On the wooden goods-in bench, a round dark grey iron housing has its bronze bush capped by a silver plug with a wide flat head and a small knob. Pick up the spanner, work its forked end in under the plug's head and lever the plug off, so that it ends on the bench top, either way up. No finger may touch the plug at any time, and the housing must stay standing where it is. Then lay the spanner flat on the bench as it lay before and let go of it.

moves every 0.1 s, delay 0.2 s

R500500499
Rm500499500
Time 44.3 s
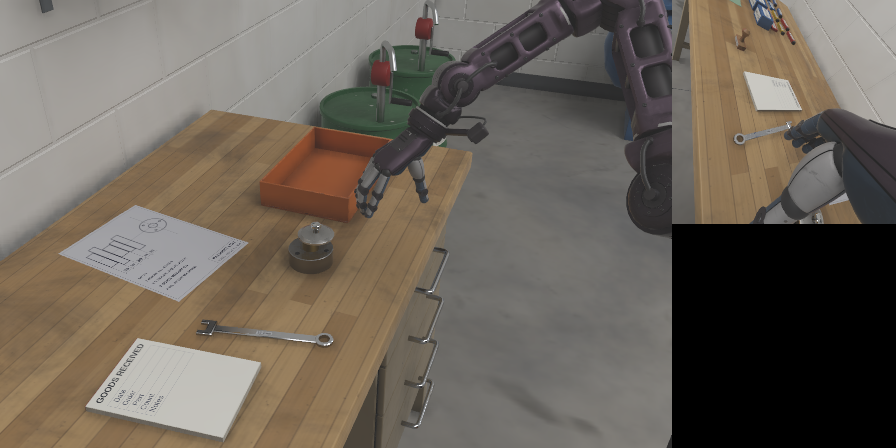C532 R519630479500600500409500459081t513490603i518589604m503590605r489590602l476588586e598555497

Ri498500500m500484499r500491501l500498501
Ri496500500m500463488r500464495l502480506
Ri496500500m501452468r502446473l505455497
Ri497500500m502463463r502455456l506448474
Rm502483472l504465460
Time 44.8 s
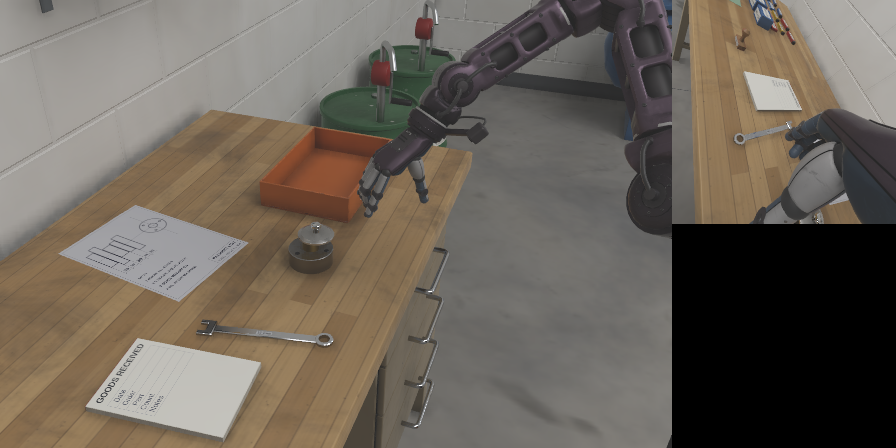C532 R519630479500600500409500459074t513490603i515589604m503563600r489567602l477577590e598555497

Rr501496480
Rm500498494l500499487
Rm500500496r500500498l501500498
R500502498r500501496l500501498
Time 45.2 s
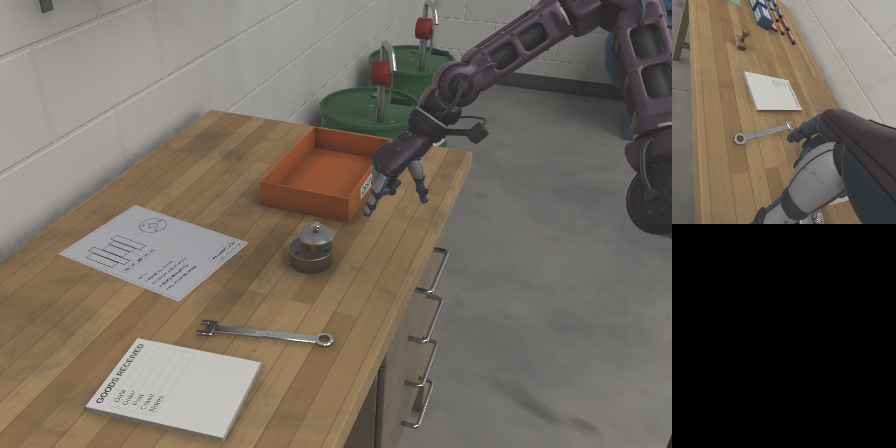C532 R519630479500600500409500459061t513489603i513589604m505537566r492533559l482532553e598555497

R500508498r500501497l500501497e500509501
R500517499e500518501
R500525499r500500499e499525501
R500527499e498525501
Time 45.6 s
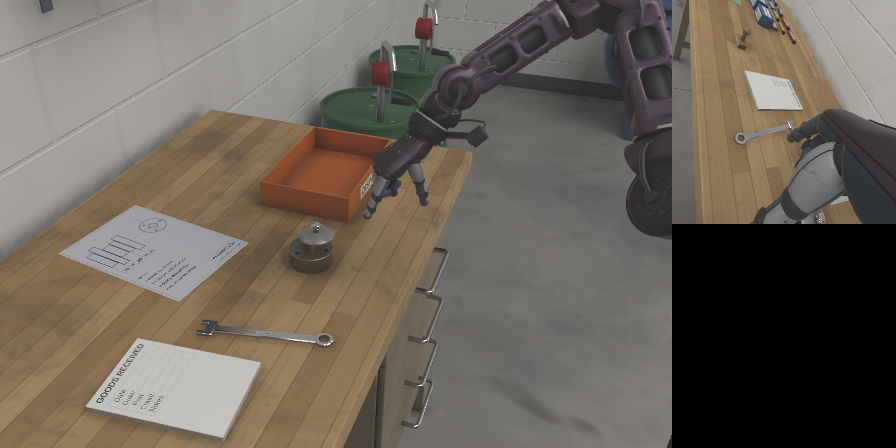C532 R520634479500600500409500459061t513489603i513589604m505537563r492534556l482533550e598558497

R500526498e498525501
R500524499e499525501
R500523499e500525501
R500523499e500525501
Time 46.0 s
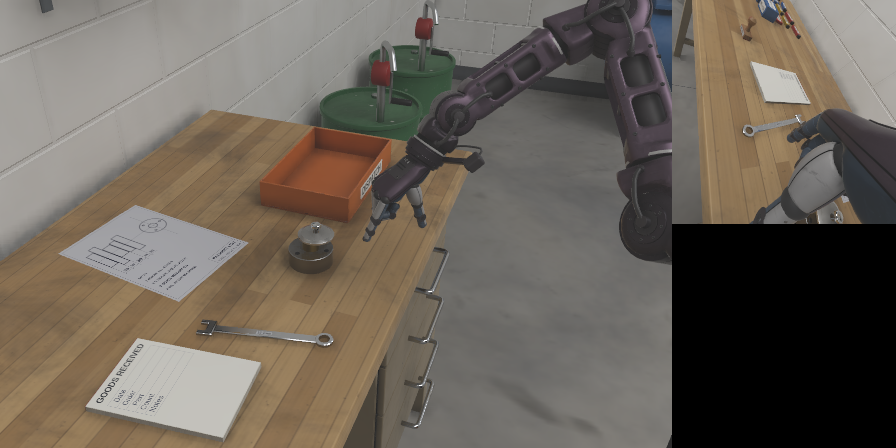C532 R519644479500600500409500459061t513489603i513589604m505537563r492534555l482533550e597567497

R500521498e501524501
R500515498e503522500
hold
hold
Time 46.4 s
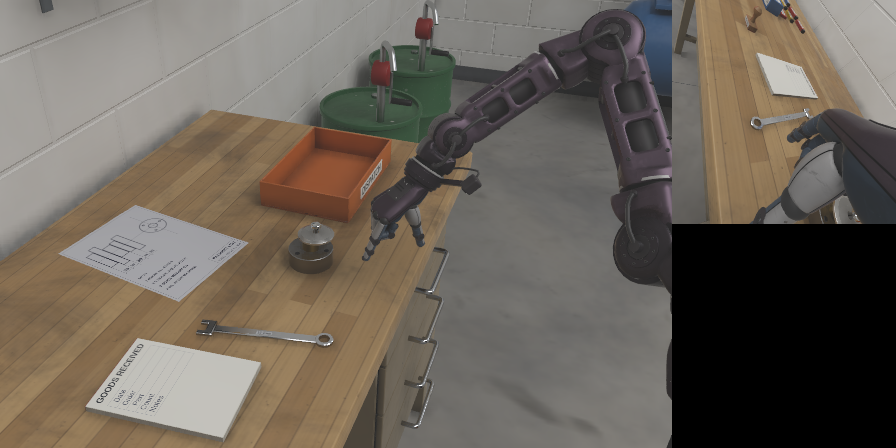C532 R519652479500600500409500459061t513489603i513589604m505537563r492534555l482533550e597574497

hold
hold
hold
hold
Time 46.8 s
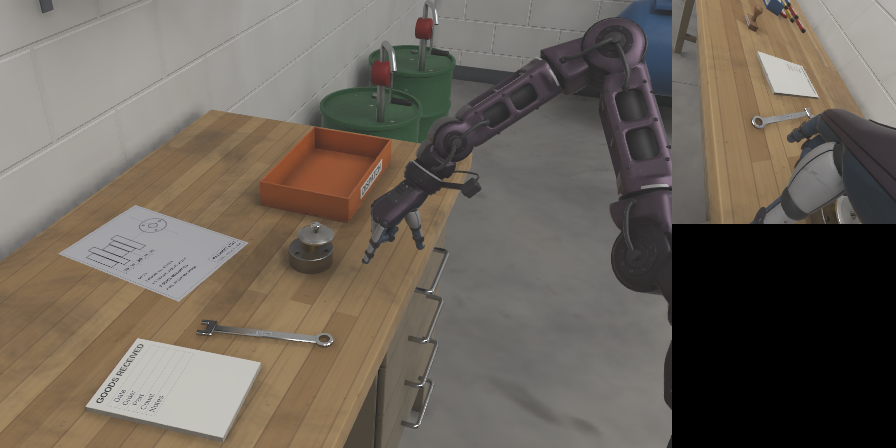C532 R519652479500600500409500459061t513489603i513589604m505537563r492534555l482533550e598577497

Re498497497
Re495492492
R500500499e493488488
Re492488487
Re492489487
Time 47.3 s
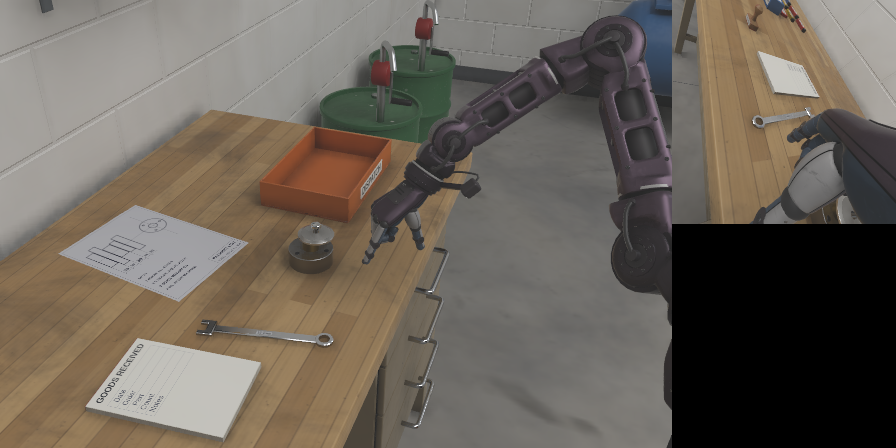C532 R520653479500600500409500459061t513489603i513589604m505537563r492534555l482533550e597576496

Re492490487
R499500499t500504501i500496501e491491488
R494502497500505500500t500509499i499490498e489494490
R487504494499511501500t500511497i500487494e484496491
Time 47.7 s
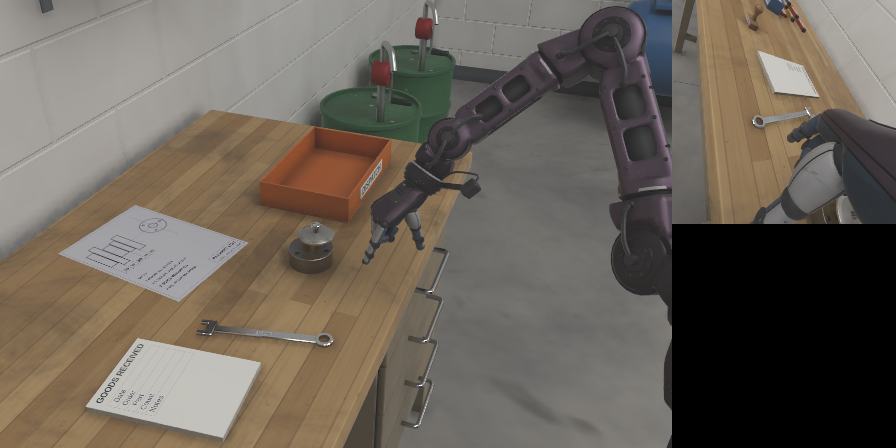C532 R520653479500600500409500459061t513489603i513589604m505537563r492534555l482533550e594571490

R480507492498516501500t500513490i500486487
R477508491498519501500t500512488i500489489
R476508490498520501500t500512490i500490493
R476508490498520501500t501511495i501490498
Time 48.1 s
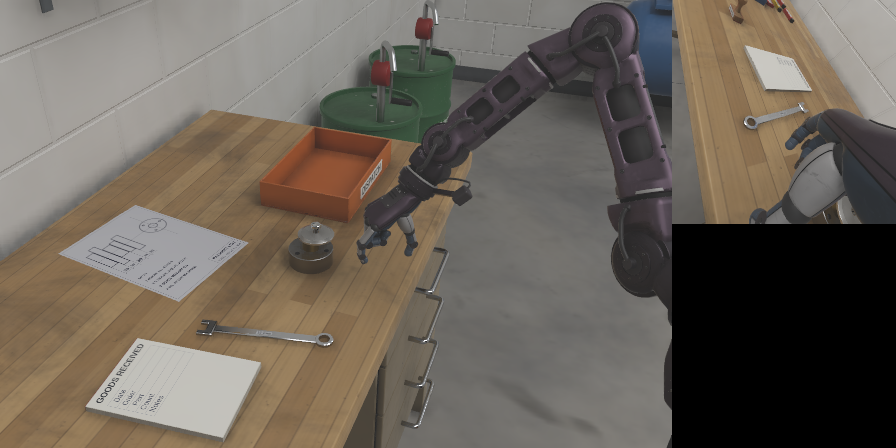C532 R514655477499600498404499474038t513504598i513571596m505537563r492534555l482533550e585568484

R479507491498519502500t501509497i501494499
R482507492498517502500t501505499i501495500e479502487
R484506493499516501500e482503491
R484507493499517501500i500498500e481505492
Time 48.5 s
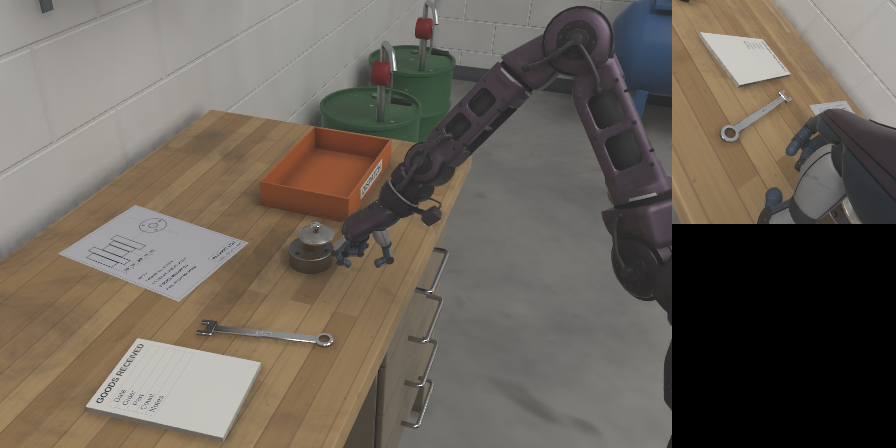C532 R506657474498600496400498497021t514515591i514562592m505537563r492534555l482533550e577567477

R482507492498519501500e480507493
R480507492498520502500t500501500e480510496
R480508492498521501500i500498499e481513500
R482508492498521501500t500505499i501494498m500500498r500500498l500500499e482516505
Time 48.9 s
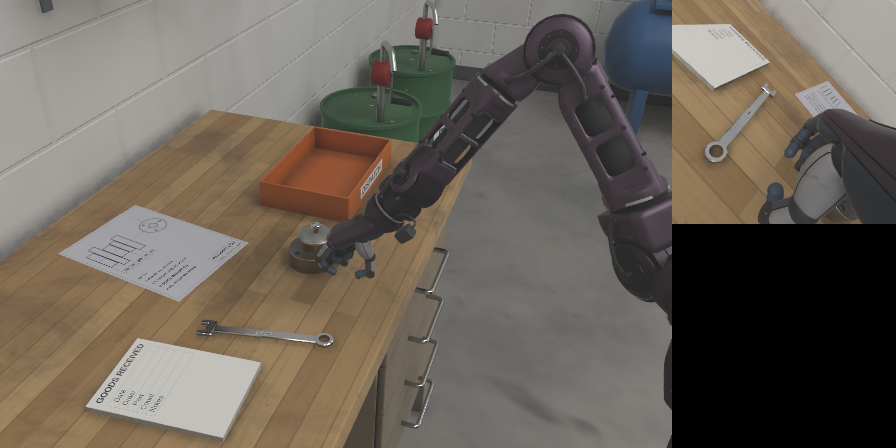C532 R498661471495600495403497524018t514518591i514559592m505537563r492534555l482533550e567569472

R483508492497521501500t500502499i500498499m500500499r500500499l501500500e483518509
R484507493498521502500t500501500i500502501r500500501e483520511
R484508493498521502500m500500501r500500501l500500501e482522510
R485507494498520502500e482523508
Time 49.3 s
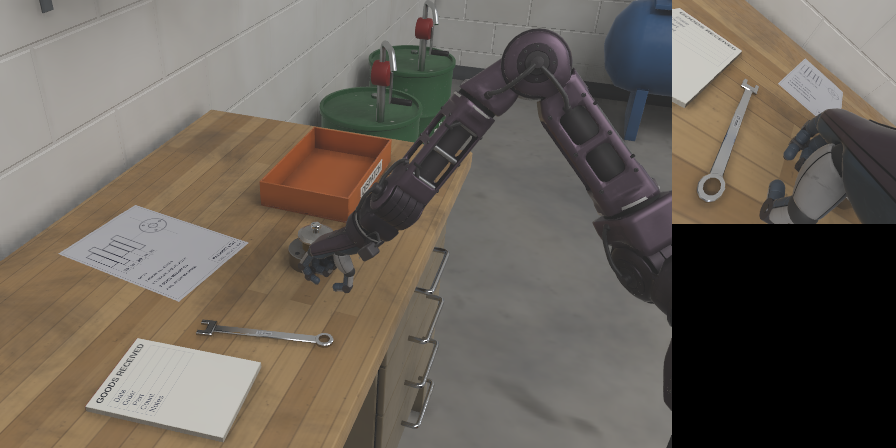C532 R490664468493599493414497551013t514521590i515556590m505537561r492534554l482533550e560576475

R485507494498520501500e481524506
R486507494498520501500e481524503
R487508494498521501500e481521497
R488508494498521502500e481520494
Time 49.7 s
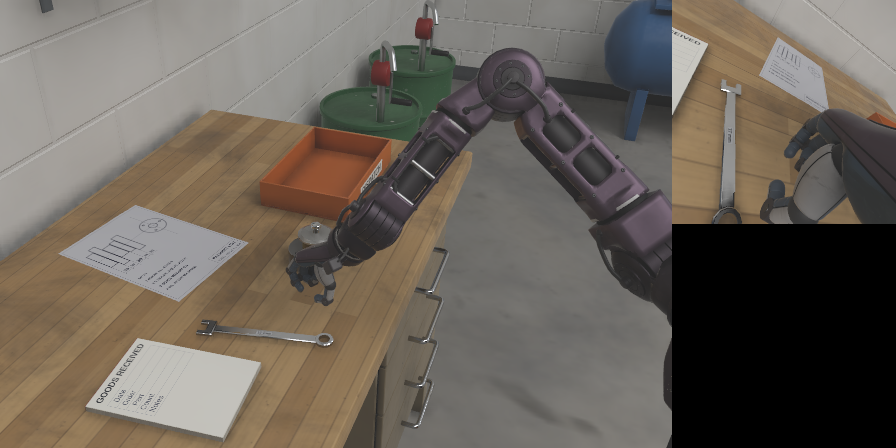C532 R484667466489599493431497572015t514520590i514559592m505537562r492534555l482533550e553585477

R488507494498521502500e481517489
R489507495498520501500
R490507495498520501500
R491507495498520501500
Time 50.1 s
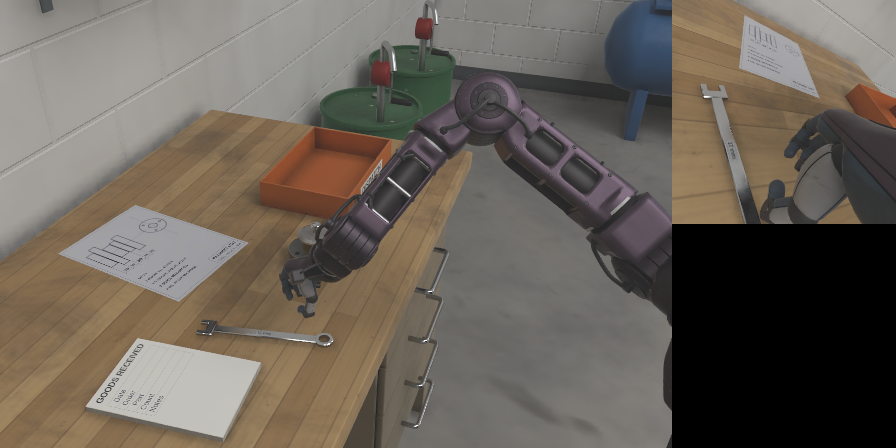C532 R479670464486599494455499589015t514520590i514559592m505537562r492534555l482533550e546591472

R491507495498521502500
R492507496498521501500
R493506496498520501500
R494506497498520501500
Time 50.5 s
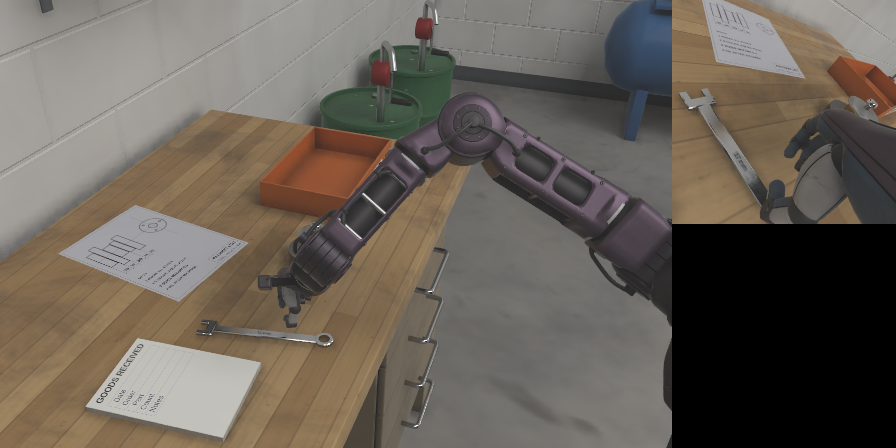C532 R475673462483599495478501598015t514520590i514559592m505537562r492534555l482533550e541594466

R494507497498519501500
R494509497499515501500
R494509497499510501500
R496506498
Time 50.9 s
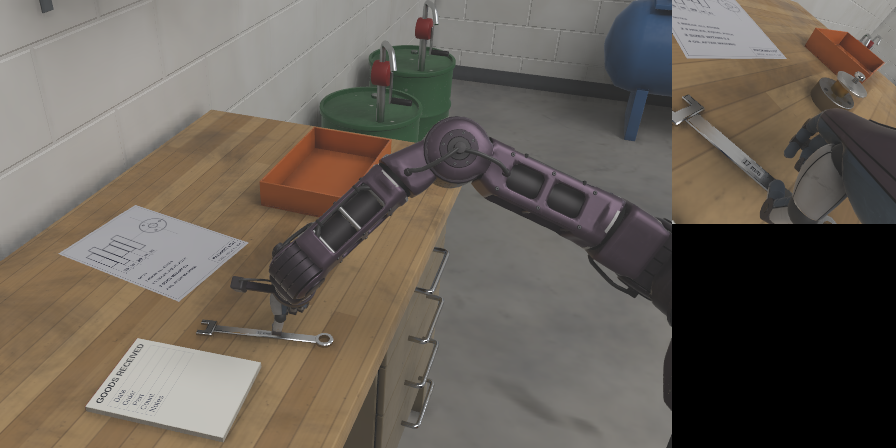C532 R472676461481598497505504600015t514520590i514559592m505537562r492534555l482533550e536600459

hold
hold
hold
hold
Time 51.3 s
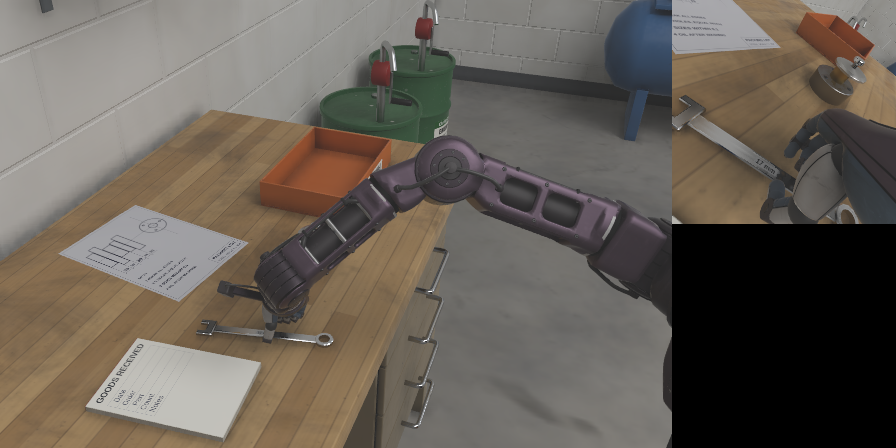C532 R470679461481598498514505599015t514520590i514559592m505537562r492534555l482533550e533604456

R502499499
R503498499
hold
hold
hold
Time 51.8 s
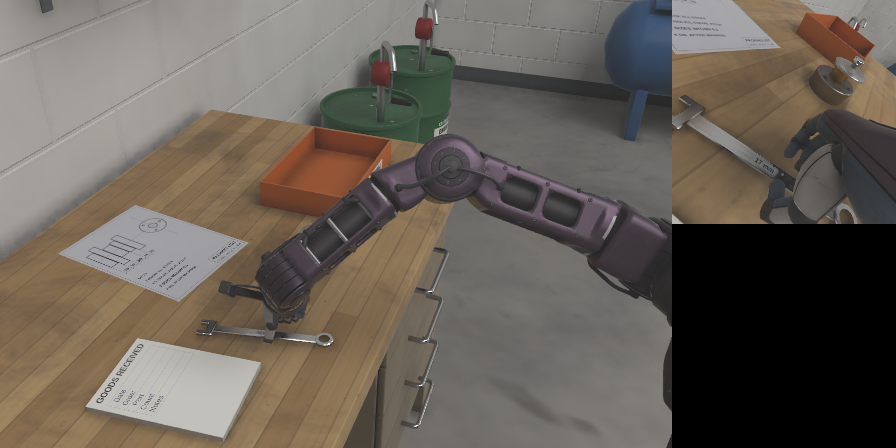C532 R471678460480598498514505599015t514520590i514559592m505537562r492534555l482533550e534603456

hold
R501501500
R502503500500501500500
R502504500
R502504500
R502503501
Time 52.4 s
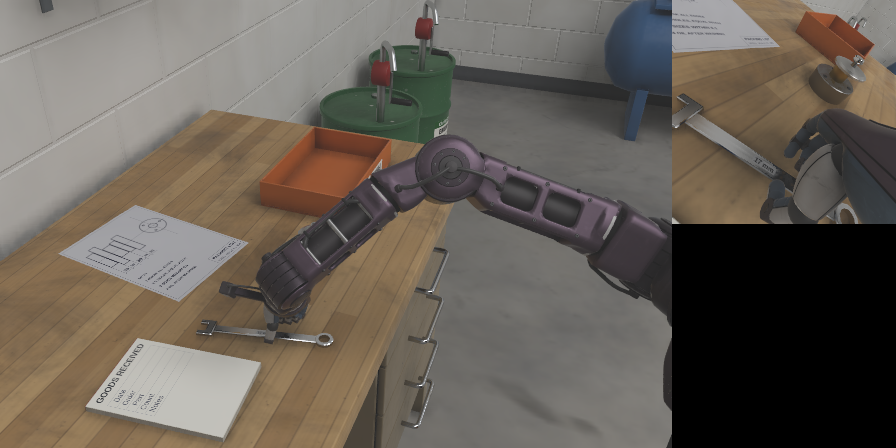C532 R471680461481598498515505599015t514520590i514559592m505537562r492534555l482533550e533604456

R502503501
R502504500
R501505500
R501505499
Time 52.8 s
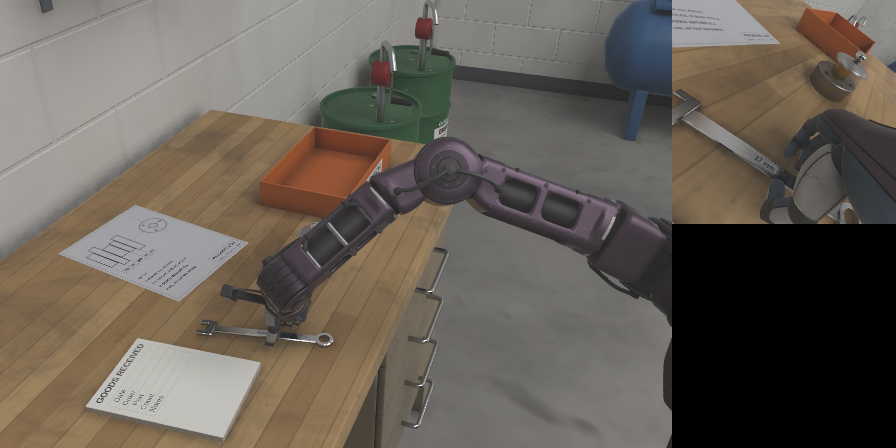C532 R471681461481598498515505599015t514520590i514559592m505537562r492534555l482533550e533605456

R501505500
R502506499
R501499499
R501498499
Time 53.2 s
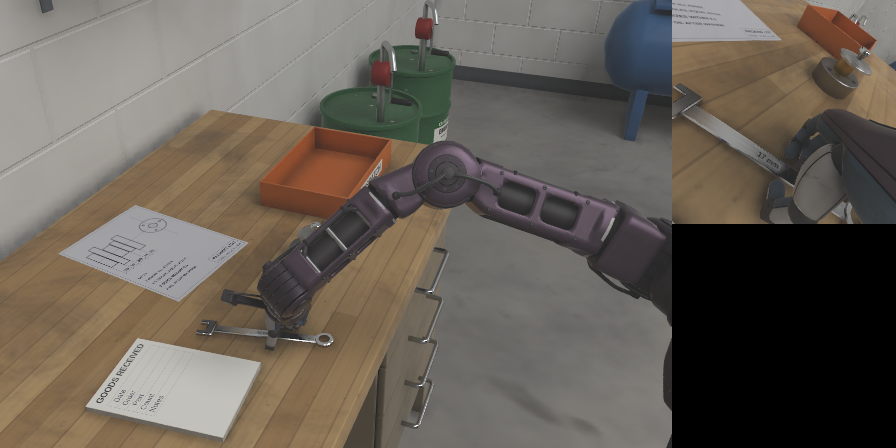C532 R471683461480598498515505599015t514520590i515558591m505537562r492534555l482533550e533606456

Ri499501501
hold
hold
hold
hold
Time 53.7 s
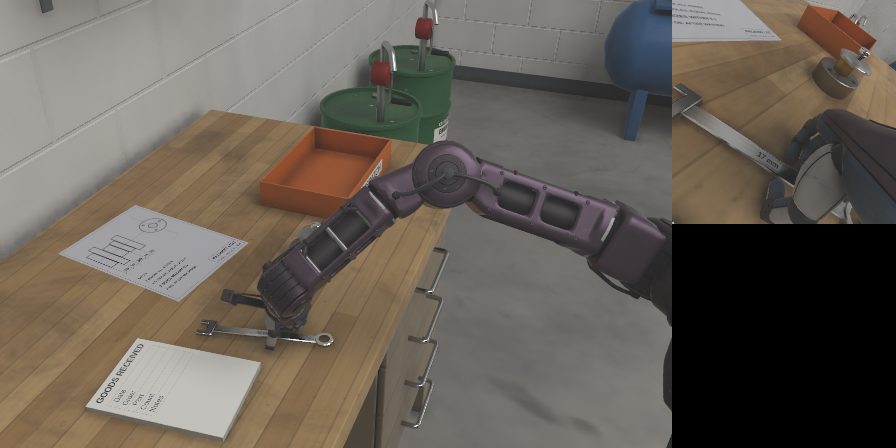C532 R471683461481598498515505599015t514520590i514559591m505537562r492534555l482533550e533606456

R501501500
hold
hold
Ri500500501
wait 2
Rt500505500i500496501
hold
Ri500495500
Ri500495500
Ri500495500
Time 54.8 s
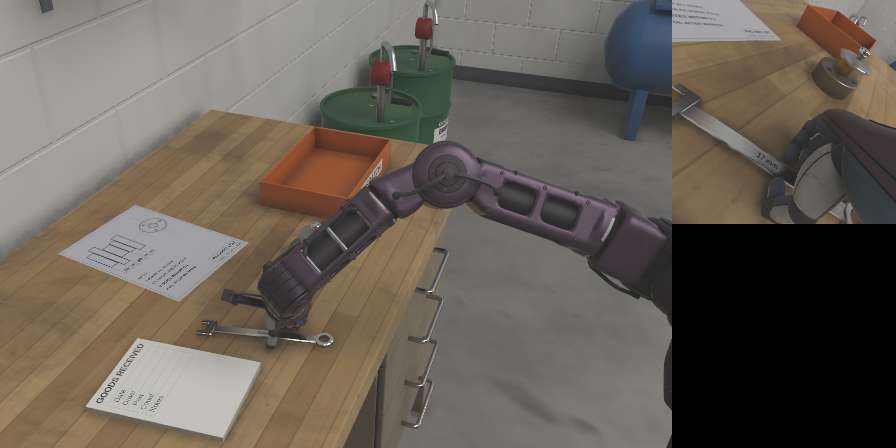C532 R471683461481598498515505599009t514524590i514555591m505537562r492534555l482533550e533606456

Rt500496500i501496500
Rt500496500i500496500
Rt500501499i500499499
Rt501507498i501496498m500500498r500500498l501500498
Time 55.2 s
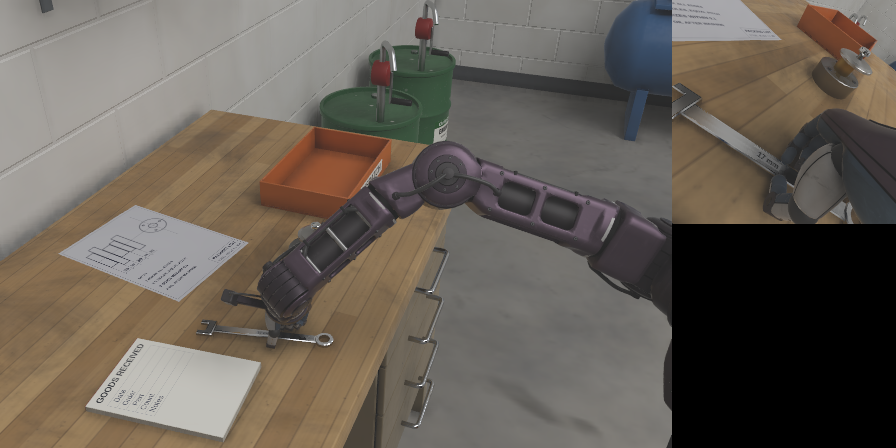C532 R471683461481598498515505599008t514523590i515550591m505537562r492534555l482533550e533606456

Rt501511496i501494496m500500497
Rt501509497i501493497r500500497
Rt501509497i501492497m500500497l501500498
Rt501507498i501493498m500500497r500500498
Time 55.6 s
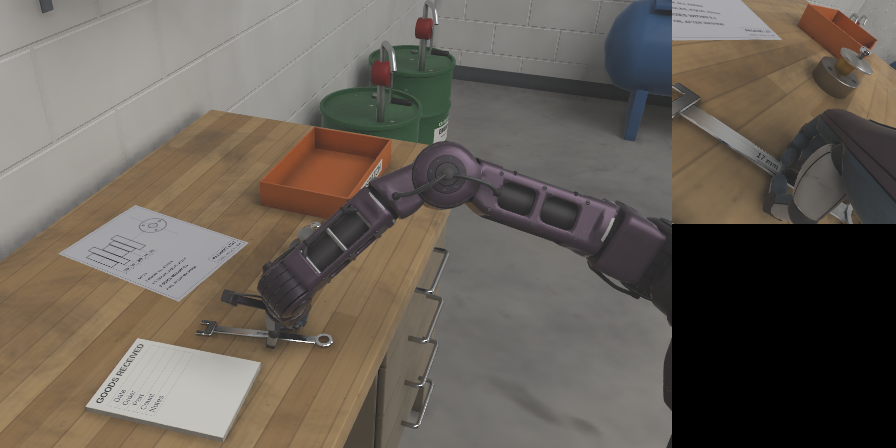C532 R471683461481598498515505599006t514525590i515549591m505537561r492534554l482533549e533606456

Rt501504499i501496499r500500498l500500498
R501500499t500503499m500500497r500500498l500500498
Rt500504498i501496498r500500498
Rt500505498i501495497m500500498r500500498l500500498
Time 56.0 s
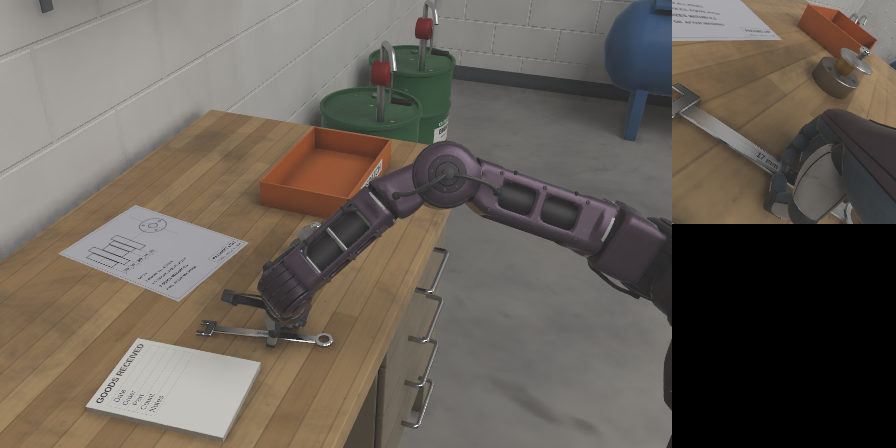C532 R471683461480598498515505599005t515526590i516549591m505537556r492534551l482533546e533606456

Rt500507497i501494496m500500498r500500498
R500497500i501493496r500501498l500501498
R499492500501500500500t500508496i501492495m500501498
R498483500t501505498i501494497
R497474501t500503499i500498499r499501499l500501499
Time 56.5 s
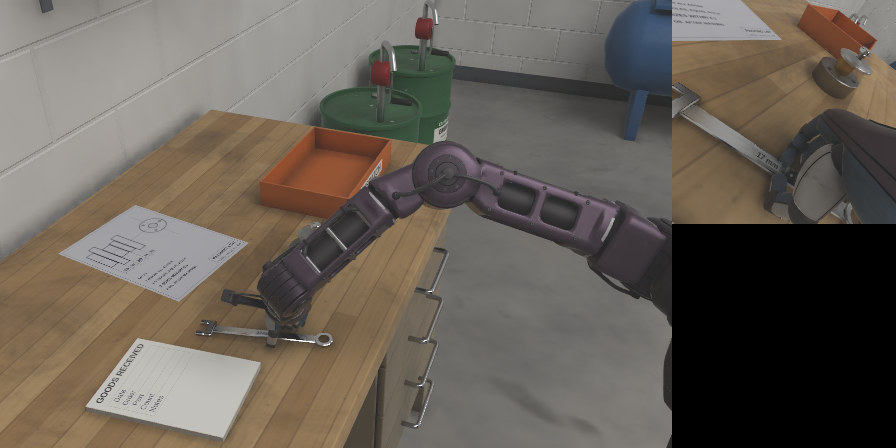C532 R471683461481598498515505599005t514526590i515549591m505537554r492534548l482533544e533606456

R497461505500499501500t501503498
R500452511500498500500m500500501r499501500l500501500
R513455521500495500500t501504498i501497499r500501500
R527465529501492501500t501505497i501495498e530466536
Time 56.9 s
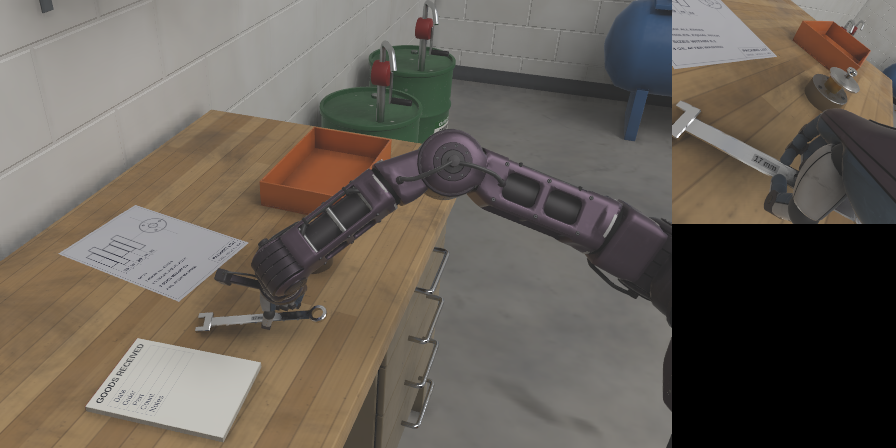C532 R469672462480598499514504599005t514526591i515548591m505538553r491535547l482534543e534602457

R539477534501490502500t500506497m500500499e538466541
R543482535501490503500t500507497i501494497r500501499e543472545
R543486536500490505500t500508496i501493496e548482550
R541487537500490507500t500509496l500500499e553490552
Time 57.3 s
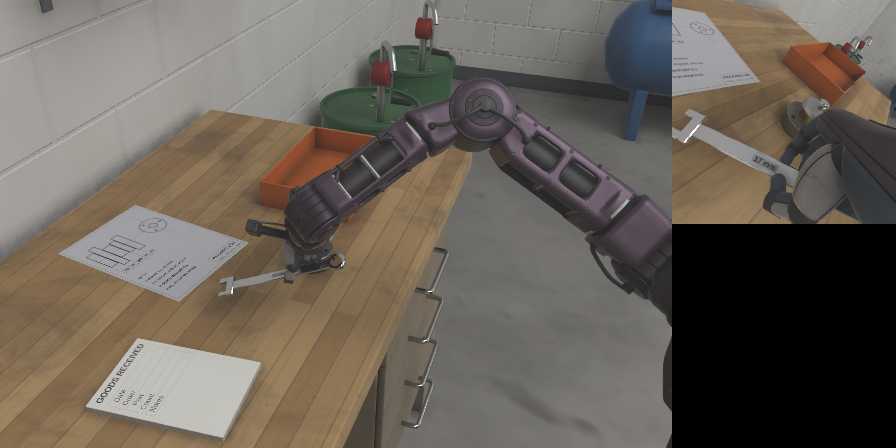C532 R482658476479598497501503600005t515526591i516548591m505538553r492536548l482535543e550587474

R542489539500490510500t501511495i502491496e559496550
R541490540500490511500e564498544
R541491541499489512500
R540493543498489513500
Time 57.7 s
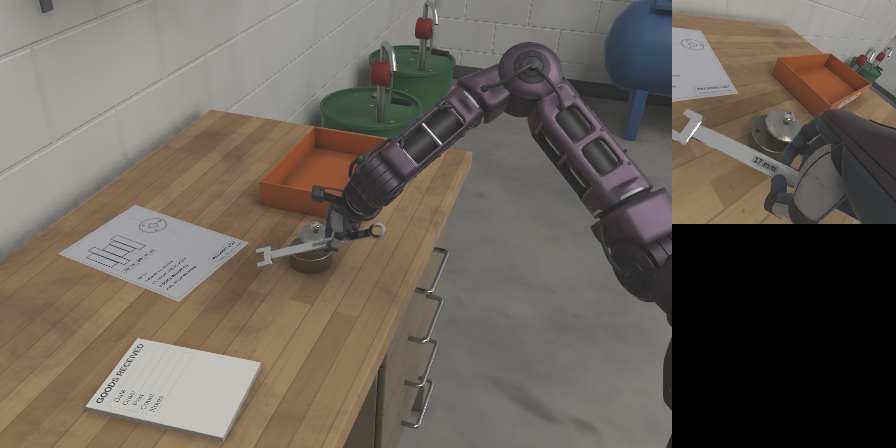C532 R497654491467594492487503599005t514525591i517547591m505538553r492536547l482535543e572584493

R539495544498488513500
R537498544497488513500
R535501544497487511500
R534505546497486509500t502511495i500493497
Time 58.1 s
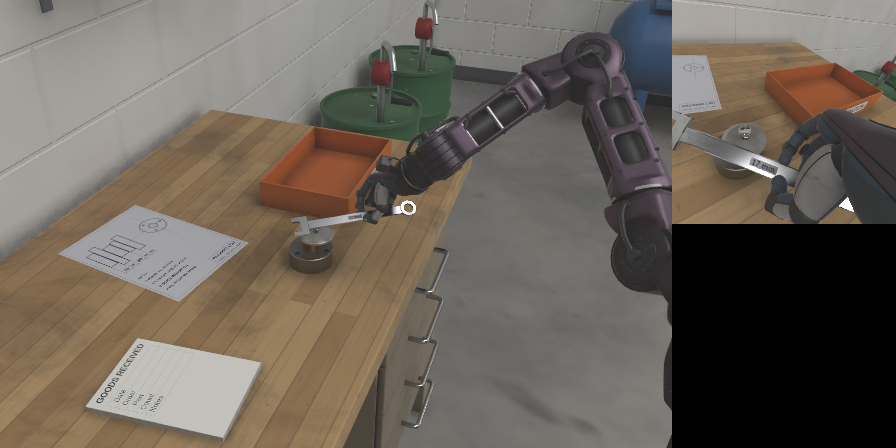C532 R510652506455588484472503596004t513525592i517546591m505538553r492536547l482535542e593584502

R531512546498486506500i500496499
R527518543499488503500t500497502i498503503m500499502r500499502l501500502
R516514528500493501500t500502502i499500502m500499510r500497509l501498508
R506506511t500503502i499500502
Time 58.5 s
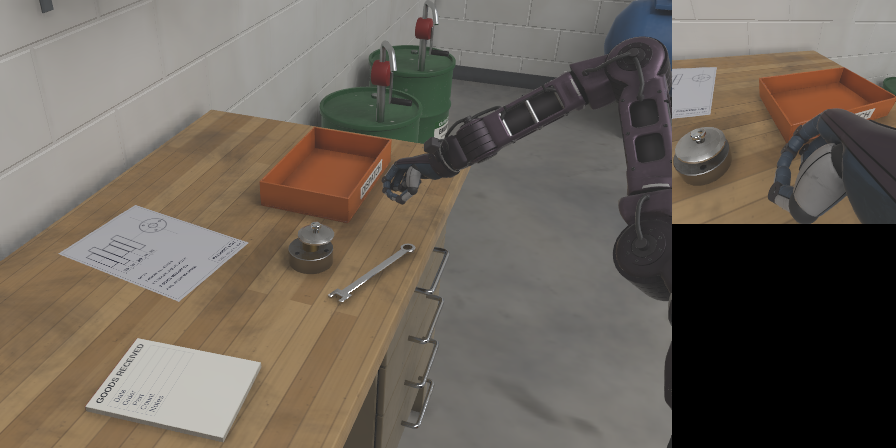C532 R522655524449581471454503589000t515533588i517542589m505538553r492536547l482535542e613586504

Rr500499506
Rt500501499
R499500498501499499500i500498499
R497504494502498497500t500496499i499503499
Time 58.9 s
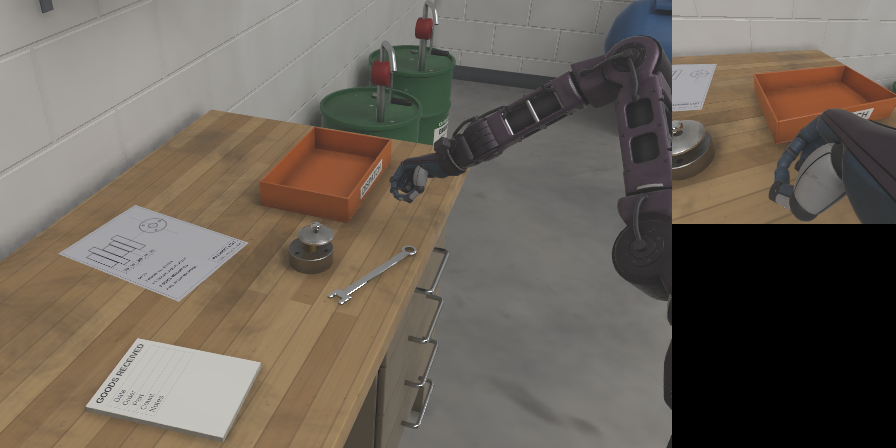C532 R525658529450581469450502587000t514534591i516544592m506537562r492534555l482533550e612586503

R495508488504496493500t500491501i499511500
R493513481506494489500t500487502i498515500
R491517477508492486500t500490500
R490519474510491484500t500494499i499507500
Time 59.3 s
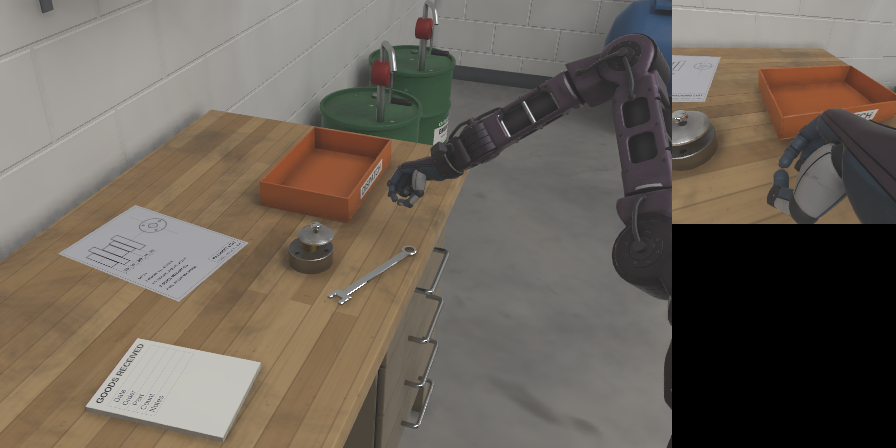C532 R524660526456585470447502585002t514528591i515549592m506537562r492534555l482533550e610585503

R490520474511491484500
R490520474511491485500
R490519475511491485500
R490520475512491485500
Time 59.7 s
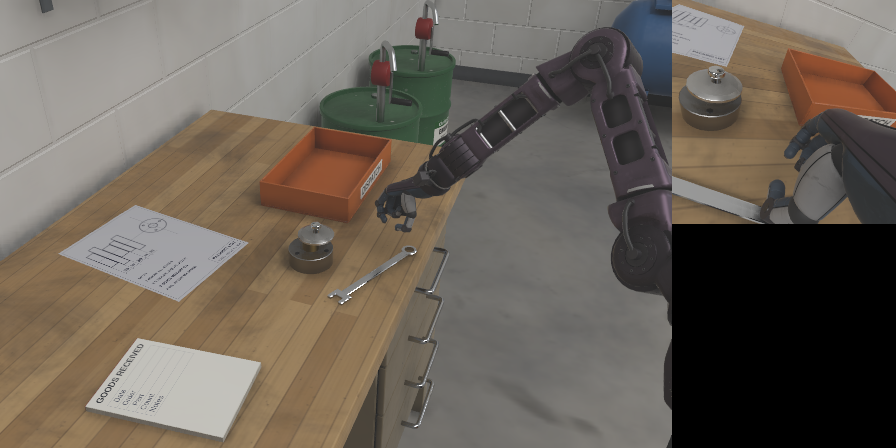C532 R521669516480596480437503578015t514520590i514559592m505537562r492534555l482533550e595582500

R491520475511491486500
R492520479509493490500
R495517486507495493500
R498509493
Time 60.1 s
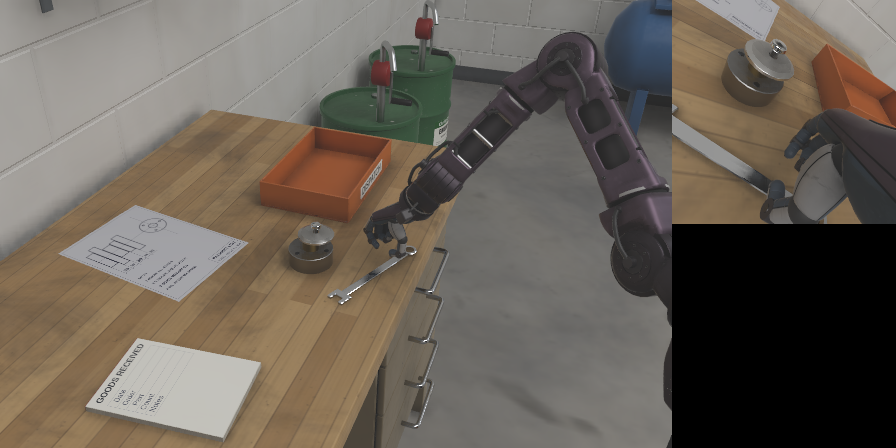C532 R518676508499600492430505571015t514520590i514559592m505537562r492534555l482533550e585583498

R500502497501499499500
hold
hold
hold
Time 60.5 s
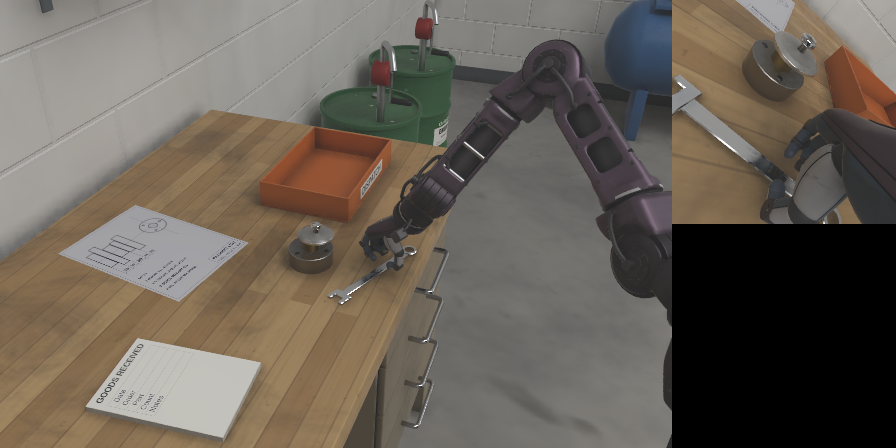C532 R518679506503600497428505569015t514520590i514559592m505537562r492534555l482533550e580586499

hold
R500500499
R499500499e496499498
hold
R499500499
hold
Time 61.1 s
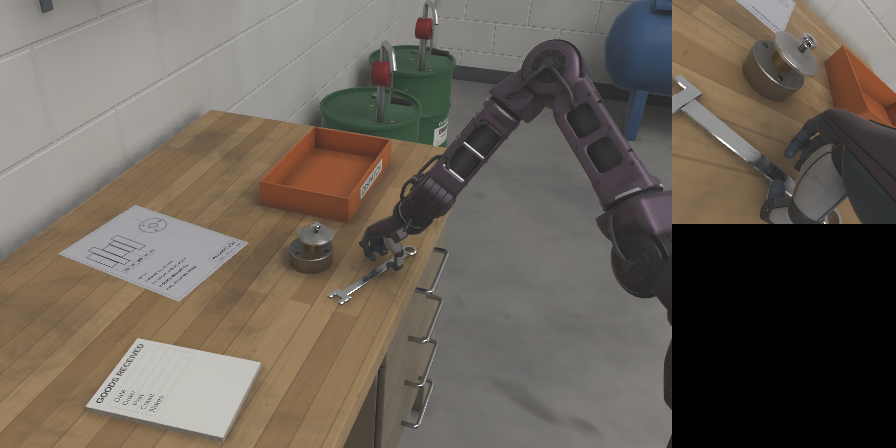C532 R517679506503600497428505569015t514520590i514559592m505537562r492534555l482533550e579585498

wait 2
R500500498
R501502499
R501503499
R501504500
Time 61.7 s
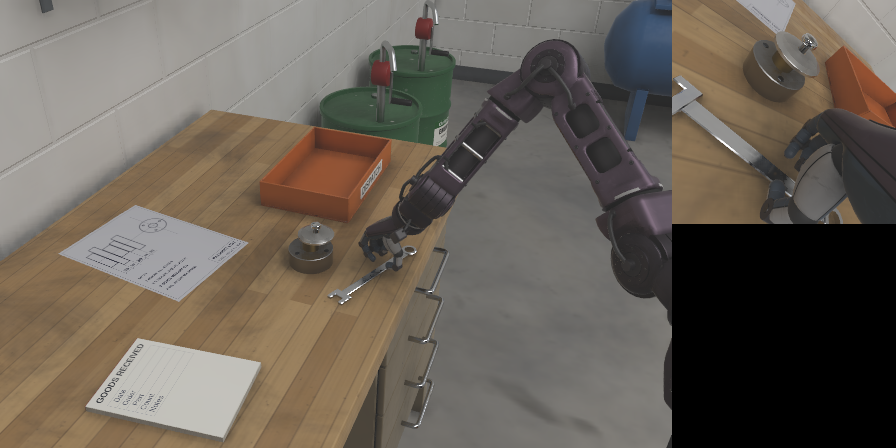C532 R517680506503600497428505569015t514520590i514559592m505537562r492534555l482533550e579585498

R501504499
R501505499
R501505499
R500506499
